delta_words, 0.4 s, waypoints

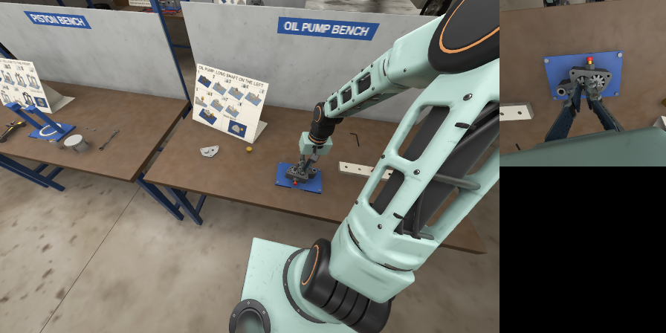R 232 590 409, 0 100 -1, -100 0 4, 11. Base. Camera 671, 0 82 58, 100 0 0

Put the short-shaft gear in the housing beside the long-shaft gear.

R right 1 down 8 tipaway 0 open 15 B500500500
